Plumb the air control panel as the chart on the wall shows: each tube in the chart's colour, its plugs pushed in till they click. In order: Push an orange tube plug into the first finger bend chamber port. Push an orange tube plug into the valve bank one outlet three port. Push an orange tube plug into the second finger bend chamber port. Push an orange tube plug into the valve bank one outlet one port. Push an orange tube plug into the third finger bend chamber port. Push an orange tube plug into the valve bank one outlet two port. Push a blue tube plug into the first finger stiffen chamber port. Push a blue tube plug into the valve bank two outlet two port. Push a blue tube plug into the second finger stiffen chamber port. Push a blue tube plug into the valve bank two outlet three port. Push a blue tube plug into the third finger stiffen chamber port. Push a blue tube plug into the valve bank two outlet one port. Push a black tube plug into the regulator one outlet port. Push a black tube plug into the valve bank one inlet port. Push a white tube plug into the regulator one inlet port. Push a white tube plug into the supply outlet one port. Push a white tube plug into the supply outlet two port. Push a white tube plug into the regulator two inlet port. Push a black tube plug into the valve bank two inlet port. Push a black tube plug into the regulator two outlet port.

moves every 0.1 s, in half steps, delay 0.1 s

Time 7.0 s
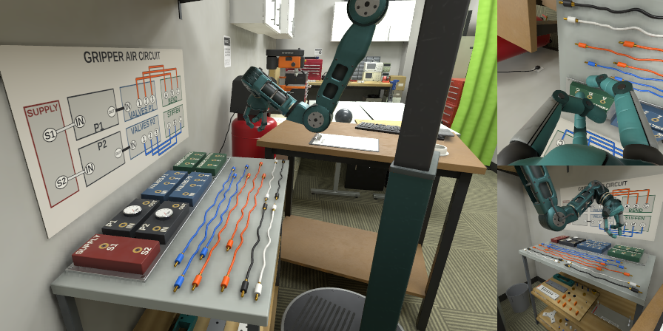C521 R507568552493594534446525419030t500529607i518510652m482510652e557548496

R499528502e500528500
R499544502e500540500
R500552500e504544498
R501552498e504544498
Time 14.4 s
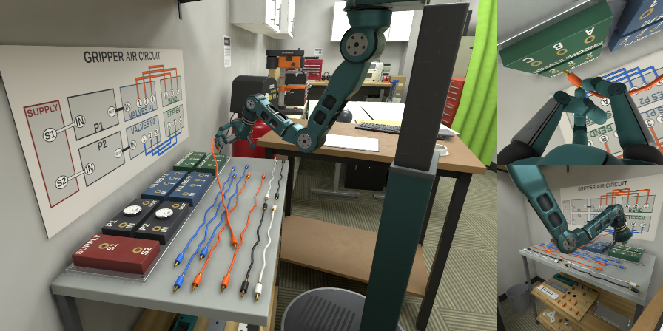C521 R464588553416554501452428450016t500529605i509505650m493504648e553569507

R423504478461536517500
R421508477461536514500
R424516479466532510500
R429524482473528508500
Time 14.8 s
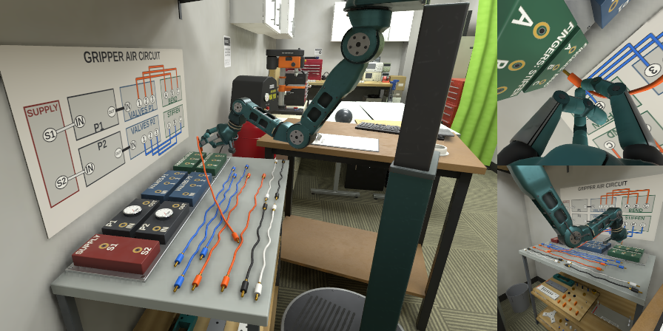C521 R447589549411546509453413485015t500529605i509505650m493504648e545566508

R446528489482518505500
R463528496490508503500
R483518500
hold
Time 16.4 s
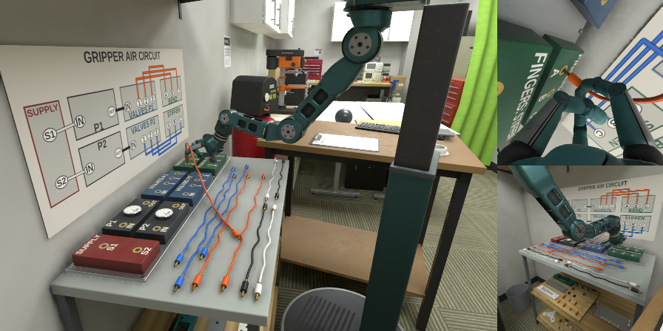C521 R435599547411543516457410503016t500529605i509505650m493504648e537561508

R502526501
R503532500
R503534500
R503538500
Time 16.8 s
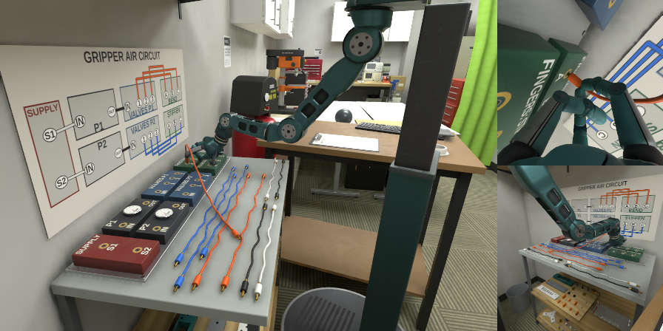C521 R435601547410541516459409503016t500529605i510506650m493504648e537561508

R503540500
R500532500
R501530498
R501512498
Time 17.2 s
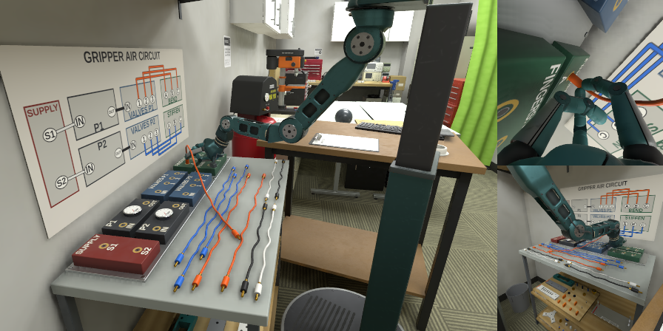C521 R435602547410540516460408503016t500529605i510506650m493504648e538561508

R501494498
R500490500
hold
hold
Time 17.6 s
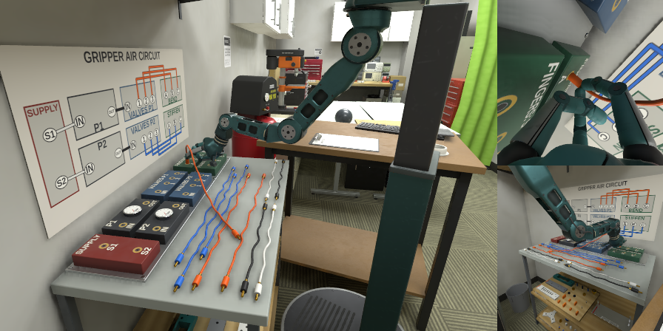C521 R435602547411543516457410504016t500529605i510506650m493504648e538562508

hold
Rt500500502i492495495m513493491
Rt500500499i509505499m491505499
hold
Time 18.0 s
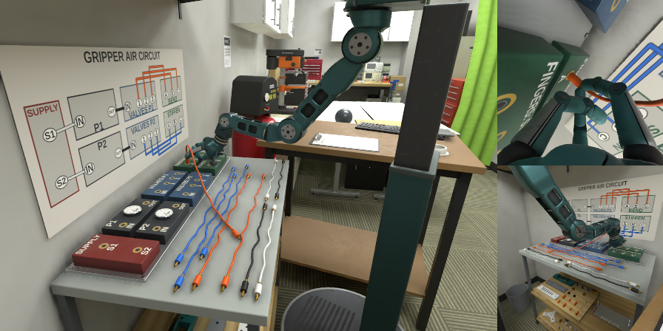C521 R435602547411543516457410504016t500529606i510506649m493504648e538561508

Rt500500499i509505499m491505499
Ri506503501m491505503
Rt500500501i500500503m497502504
Rt500500501i497498503m501499503
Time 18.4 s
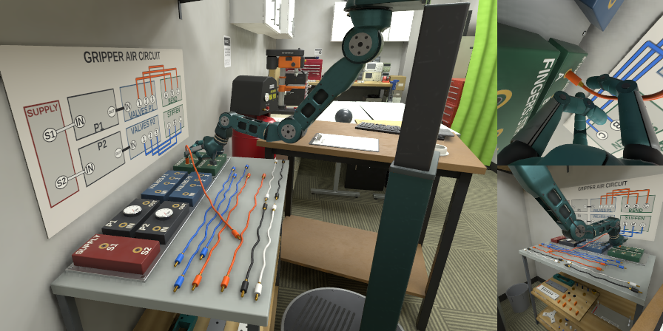C521 R435601547411543516457410503029t500529605i518511648m484509647e537561508

Rt500500502i497498503m502499503
Rm502499502
hold
hold
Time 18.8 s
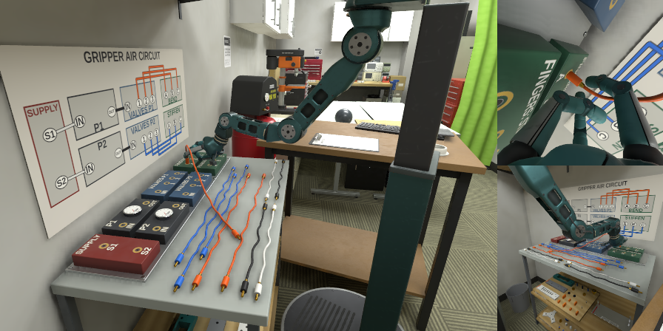C521 R435601547411543516457410504028t500529606i516509652m484509652e538561508

hold
R522492493498500499500
R548482480494504498500
R573476456483510493500
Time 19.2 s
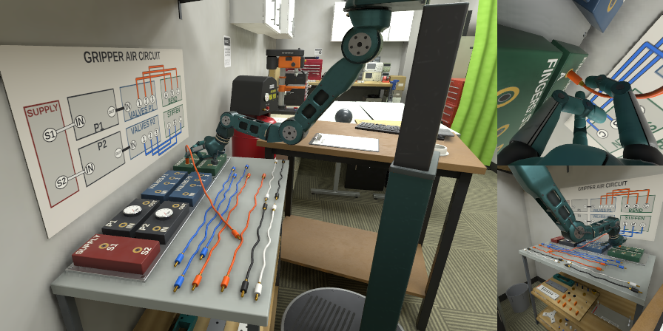C521 R438600546411544516456410505027t500529607i516509652m484509652e539562508

R584476432474516489500
R585482413466518486500
R579490401461520485500
R571500396460522484500
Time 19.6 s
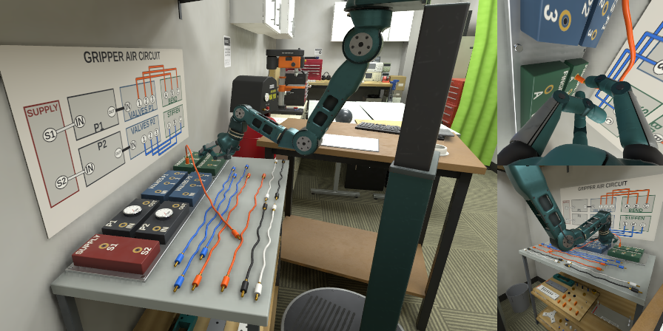C521 R457596528418555516451419531027t500529607i516509652m484509652e552571499

R564508391458524483500
R556512388457524485500
R551512385455524483500
R545514383456522479500
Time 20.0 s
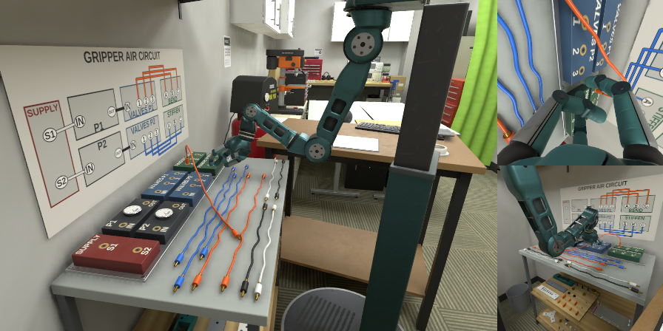C521 R470598505428568511451438562027t500529607i516509652m484509652e561575492

R538512380456520476500
R532512381456520472500
R528510383457518467500
R522508388459514461500
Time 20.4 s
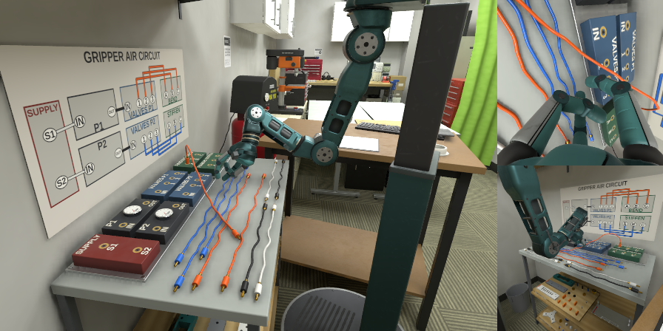C521 R477600483441581500453466581027t500529607i516509652m484509652e562575489

R517504395461510458500
R514502403462506456500
R511502410463502455500
R507500417464500453500
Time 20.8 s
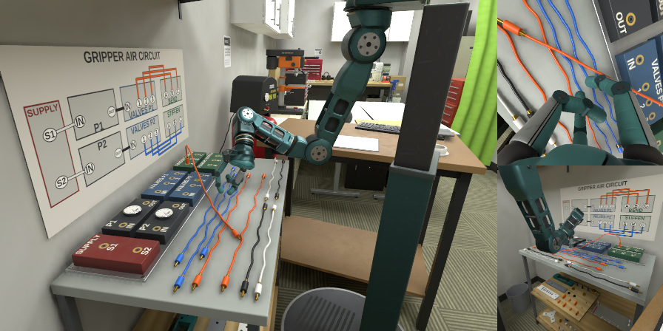C521 R482602462467592480454502589027t500529607i516509652m484509652e556573487

R506498421467498453500
R507496424469496454500
R509498428469494454500
R509502435472496456500
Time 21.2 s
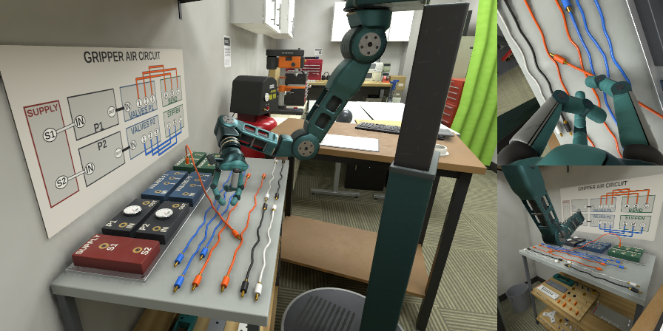C521 R484601445499591459459537583027t500529607i516509652m484509652e544569485

R510508444478498462500
R510518458486498475500
R508526471490498486500
R505518486
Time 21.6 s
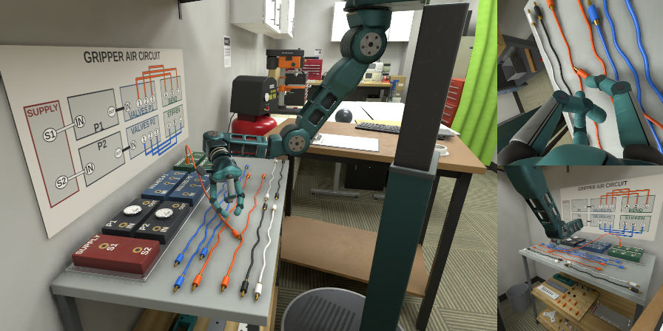C521 R487605433522581446470558576027t500529607i516509652m484509652e535563482

R502506497
hold
hold
R495516497503500502500
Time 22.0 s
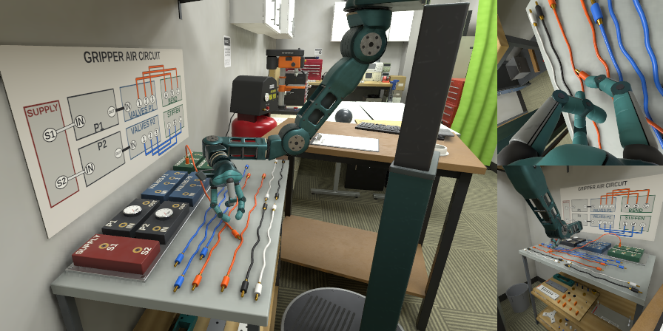C521 R488605433523581446470559575027t500529607i516509652m484509652e535563482

R493532493507500505500
R496534492507500505500
R501530496
R501524498
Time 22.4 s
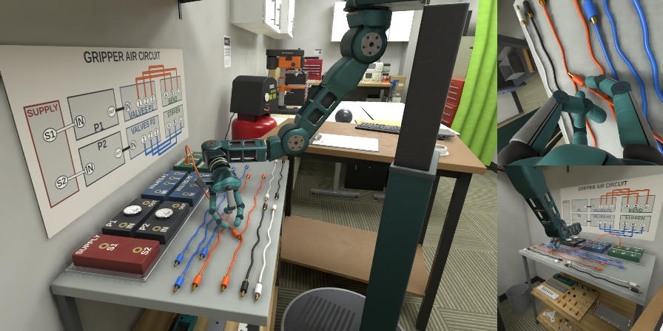C521 R487612431521583449468555577027t500529607i516509652m484509652e534563481

R500520500
R500510500
hold
hold
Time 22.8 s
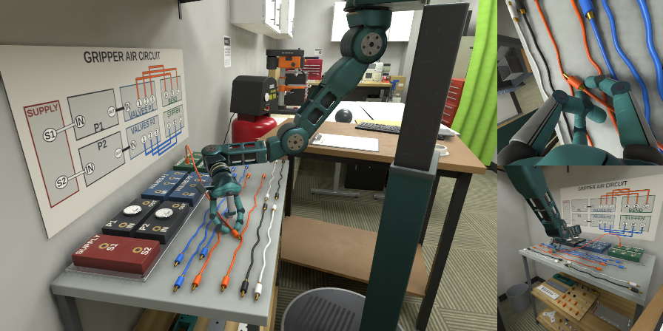C521 R487614431520583449468555577027t500529607i516509652m484509652e534562481

Ri499500500
Ri491495500m510494499
Ri482490490m518490490
Ri481489489m518490489
Ri482489487m518490487
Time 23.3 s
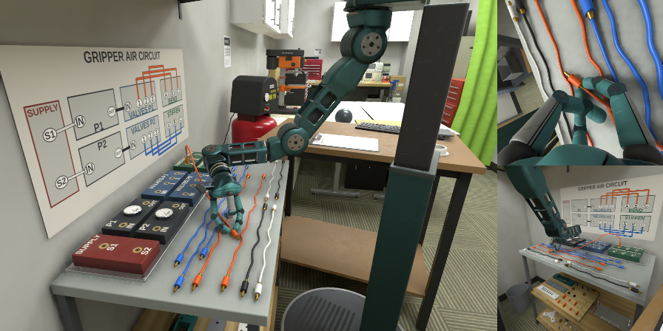C521 R487615431520583449468555577018t500529607i510506652m490506651e534562481

R500500500i482490487m518490487
hold
Rt500500499
Rt500500498
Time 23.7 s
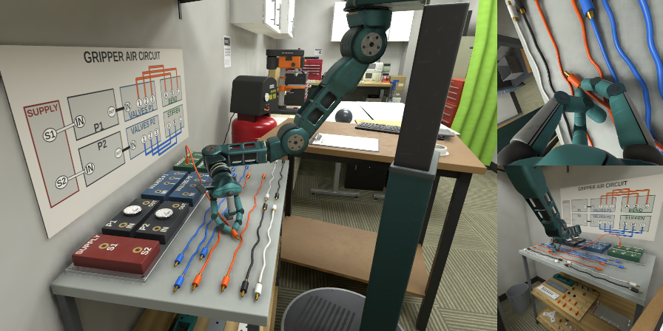C521 R487615431520583449468555577016t500529605i509505650m491505650e534562481

hold
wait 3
R495476504500500503500
R486454510503500507500
R471440528511498520500
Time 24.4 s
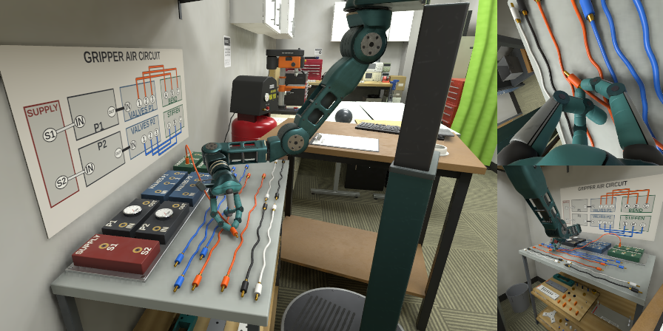C521 R485610432518584449467554578016t500529605i509505650m491505650e534563481

R457440548518498534500
R449452559523500543500
R446466563525500544500
R445472564528498544500
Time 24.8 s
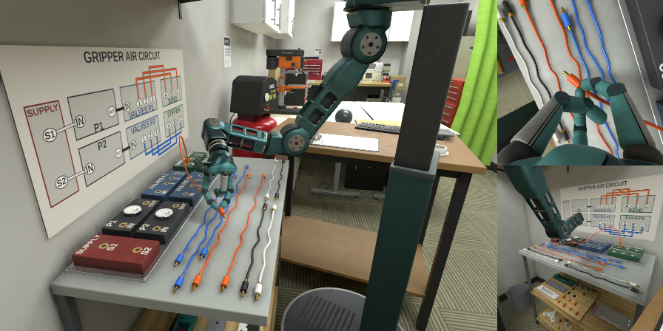C521 R475600444493593463454530584016t500529605i509505650m491505650e535564483

R444472566528498544500
R446472567528496544500
R446472570528496544500
R447472575529494542500
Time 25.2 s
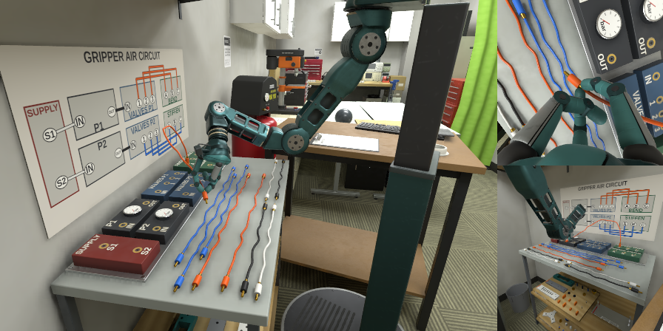C521 R462594458464591481448497585016t500529605i509505650m491505650e535564485

R449474579530490541500
R449476584534486538500
R451480588538484534500
R453484592539482528500
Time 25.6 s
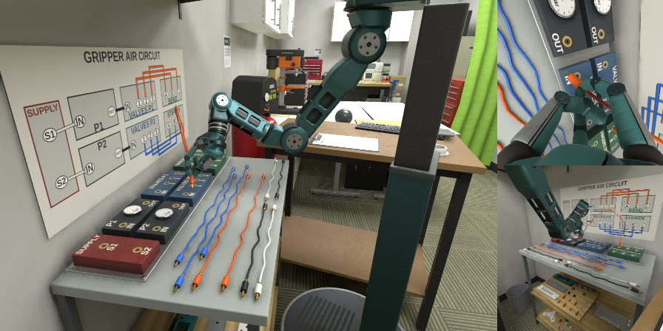C521 R452589474443582495446467577016t500529605i509505650m492505650e535564487

R456490594540478523500
R458494598541476519500
R462500600542474517500
R463504601543474515500
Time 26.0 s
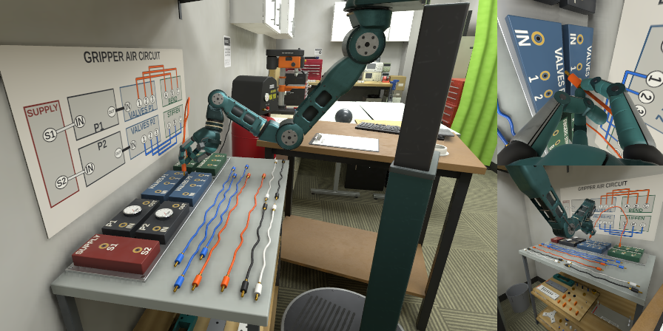C521 R441587497429570507442436551016t500529605i509505650m492505650e532561493

R464510600544476514500
R464518587539478510500
R465526571531482507500
R468530546521488505500
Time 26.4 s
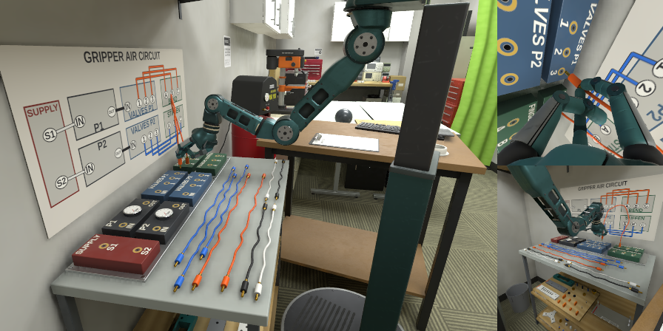C521 R433591516422561513442422521016t500529605i509505650m492505650e530559498

R474530523510494502500
R485518507
hold
hold
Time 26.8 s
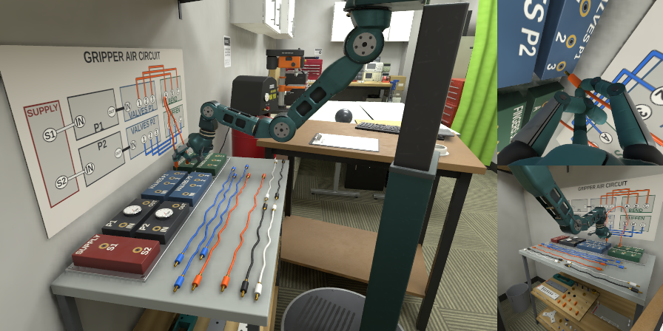C521 R430595519421560514442420516016t500529605i509505650m492505650e528557499

hold
R500500500
R500502500
R500506497503500500500
R500512493503498500500
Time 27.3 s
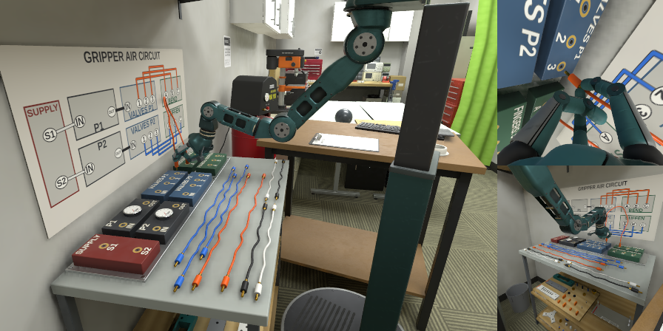C521 R430595519421560514442420516016t500529605i509505650m492505650e528557498

R500514493
R501514498
R500516500
R502518501
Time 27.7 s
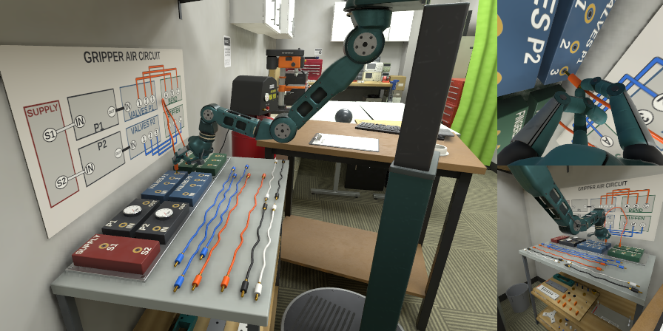C521 R430598518421560514442420514016t500529605i509505650m492505650e529558498

R500520500
R502526501
R500532500
R503534500
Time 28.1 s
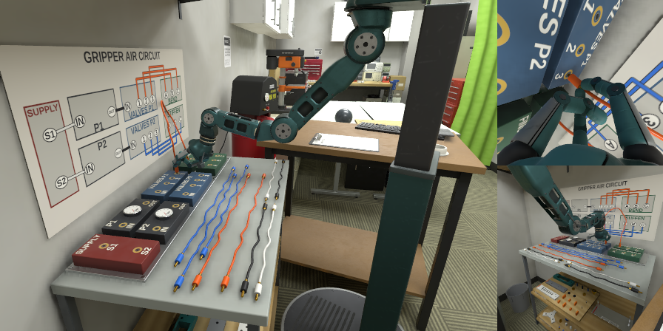C521 R430601519420559514443419514017t500529605i509505650m492505650e529558498

R504538498
R503540500t500500502
R501534498499500494500
R501530498
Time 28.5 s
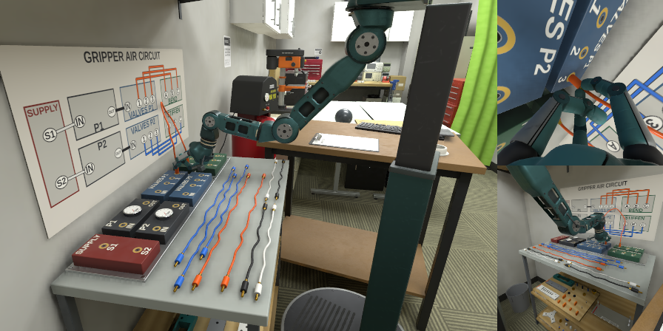C521 R430602519419557514444418514017t500529605i509505650m491505649e530558498

R501512498t500500499
R501494498t500500498
R500490500
hold
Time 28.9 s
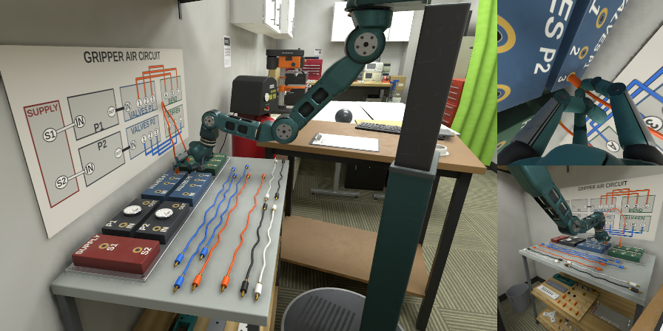C521 R430602518421560514442420514016t500529605i509505650m492505649e529558498

hold
hold
Rt500500502i499499497m501499497
Ri509505499m491505499
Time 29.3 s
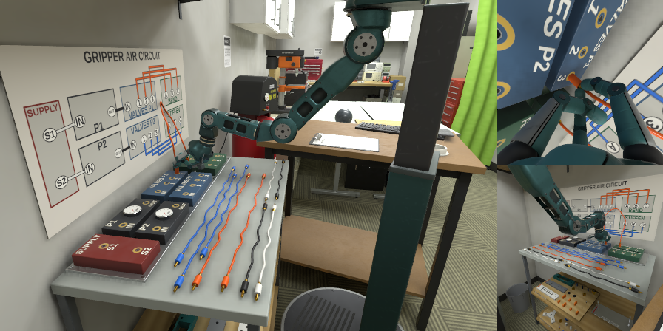C521 R430601518421560514441420514016t500529605i509505650m492505649e529558498

Ri509505499m491505499
Ri509505498m491505498
Rt500500498i505503501m495503502
Ri500500503m499500504
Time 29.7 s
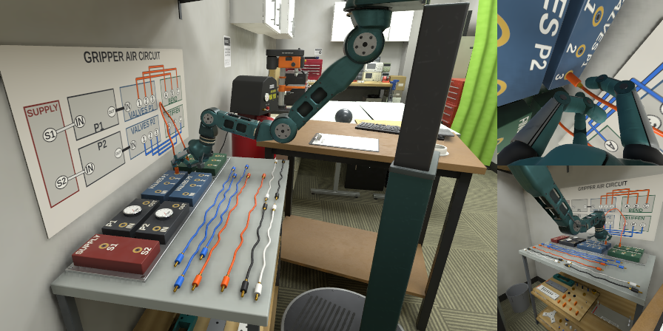C521 R430600518421560514442420514030t500529607i518510648m483510647e529558498

Ri497498503m503498503
Ri497498503m503498503
hold
Rt500500501i499499501
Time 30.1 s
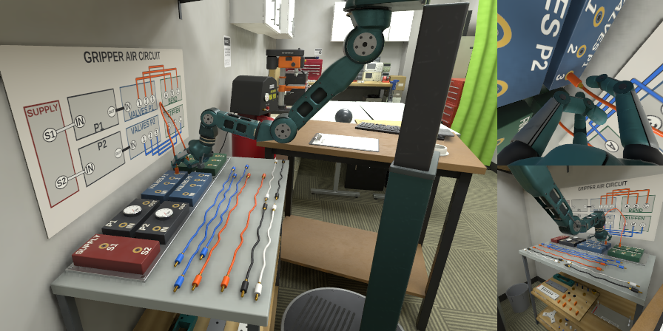C521 R430601518421560514442420514028t500529605i517510651m484509651e529558498

Rt500500502
hold
R504500498
R525492496504496498500
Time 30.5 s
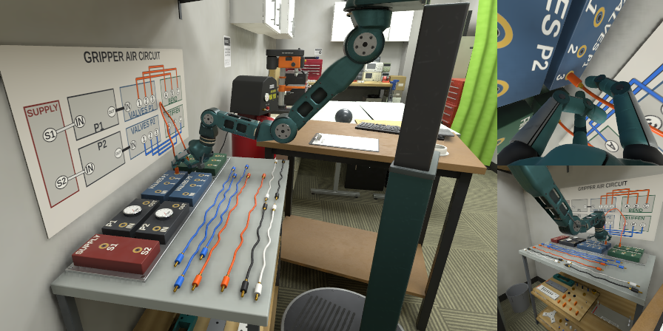C521 R430601518421560514442420514027t500529607i516509652m484509652e529558498

R547484492510490492500
R563482490520482485500
R566482493530472477500
R563484500536466474500
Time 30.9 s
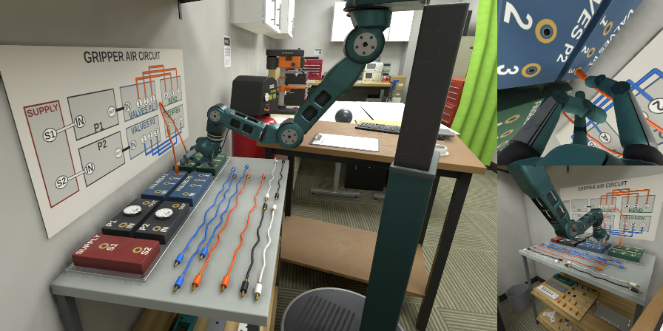C521 R442597517426566513433425496027t500529607i516509652m484509652e536563495

R556488507538466473500
R554490513538464473500
R553490518538464473500
R555492519537464472500
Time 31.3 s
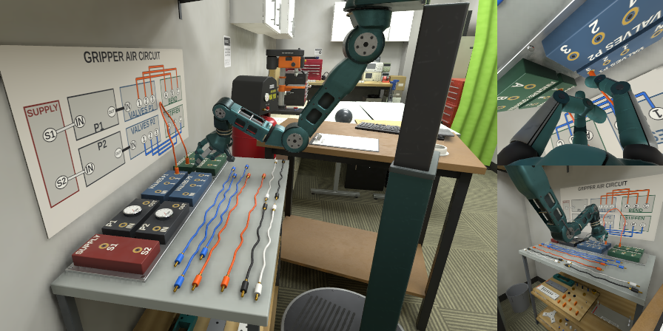C521 R454595519435575514427445459027t500529607i516509652m484509652e539566493

R556498517535466471500
R555500516535468468500
R552504512532472464500
R551506507532474461500
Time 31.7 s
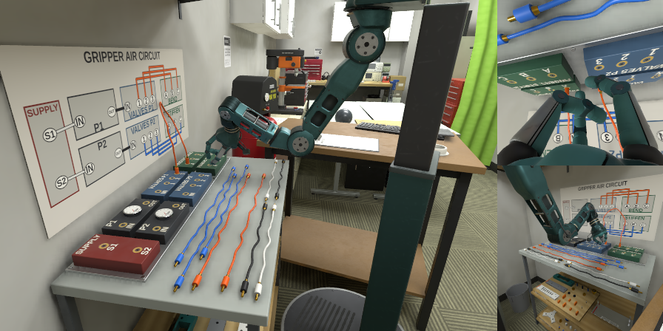C521 R465595523448583519430471434027t500529607i516509652m484509652e542568492

R553508505532474461500
R554510503531476459500
R554510503530478457500
R553510501528480456500
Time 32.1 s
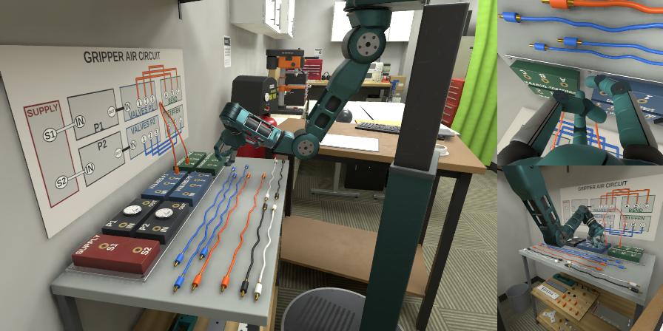C521 R478597524472590532443511419027t500529607i516509652m484509652e546570488

R553510501528480456500
R554512499529480455500
R554514499530482457500
R549516500528484461500
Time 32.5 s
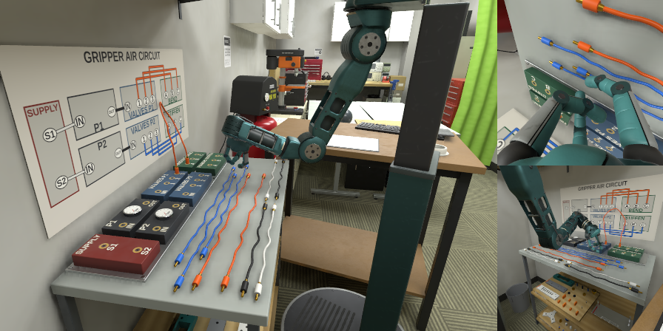C521 R489599525492588547461540417027t500529607i516509652m484509652e550571485

R543522505522484464500
R530530509514488476500
R519534508508494489500
R508524506503498495500
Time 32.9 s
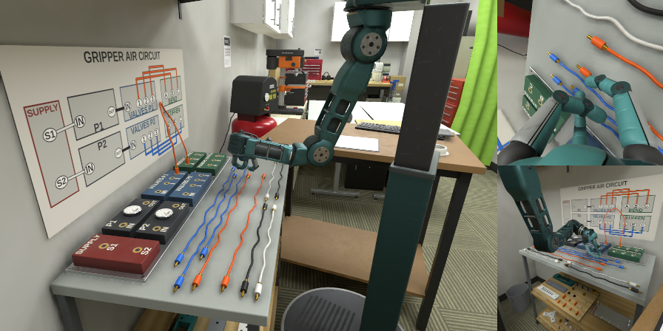C521 R498605526506580559480559422027t500529607i516509652m484509652e556574483

hold
hold
R500500500
R500502500
R498514506495498494500
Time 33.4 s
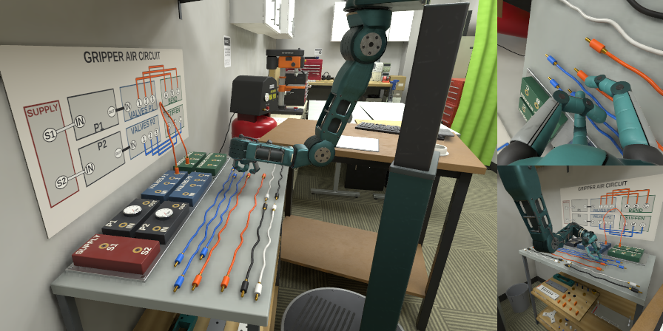C521 R498606527506580559481559422027t500529607i516509652m484509652e557574483

R496528512492496487500
R499532512
R500530507498498496500
R502524504
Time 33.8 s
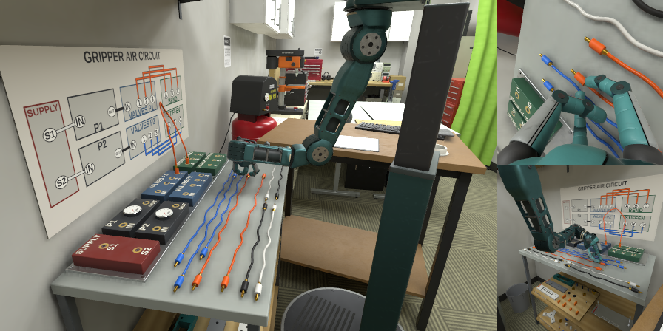C521 R497611528510582557485558420027t500529607i516509652m484509652e555573484

R502518501
R500512500
hold
hold
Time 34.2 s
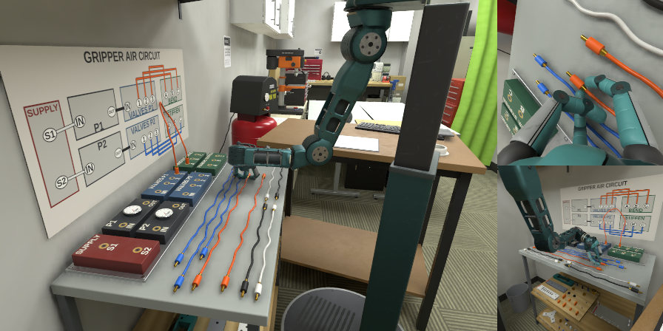C521 R498615529510582557486558420026t500529607i515509652m485509652e555573484

Ri501501501m498501501
Ri491495500m508495500
Ri483490490m518490490
Ri485491491m516491490
Ri489494492m512494491
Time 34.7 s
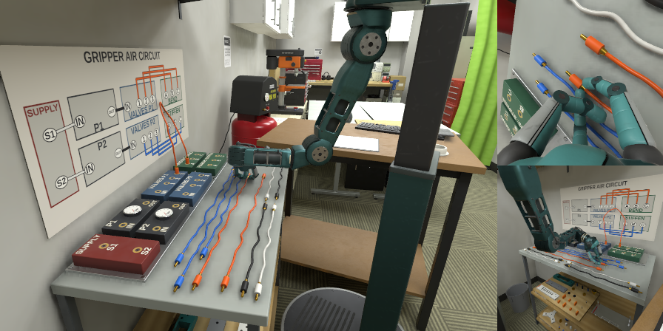C521 R497615529510582557486557419019t500529607i510506652m490506652e555573484

Rm511495493
Rm511495494
Rt500500499m511495494
hold
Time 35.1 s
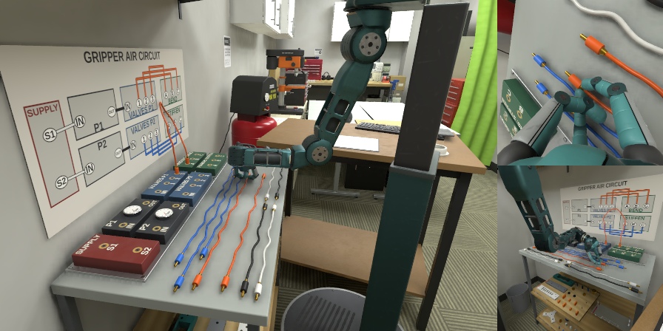C521 R497615529510582557486557419018t500529607i510506650m490506651e555573484

hold
hold
R498474503498502503500
R496450512494504508500
R495440531482506522500
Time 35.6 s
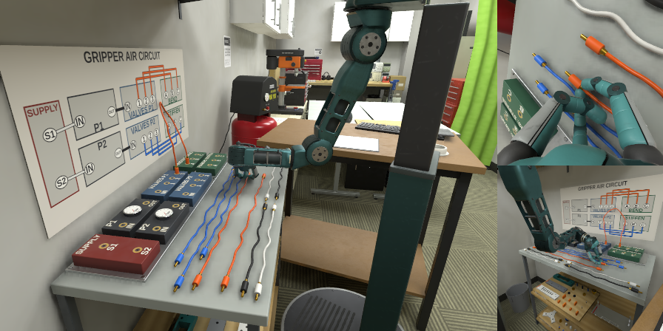C521 R497613529510582556485557419018t500529606i510506650m490506651e555573485

R499444550472510534500
R498454559468514539500
R495464560469516541500
R490470559470518543500
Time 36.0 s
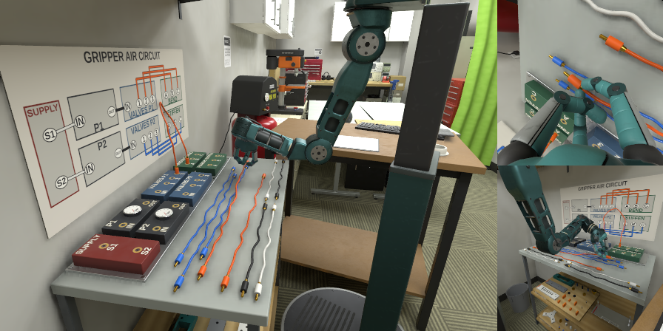C521 R496602537495591540469537412018t500529606i510506650m490506651e557574489

R488472560470520540500
R483474556468520539500
R478476556468522539500
R472476554469524537500
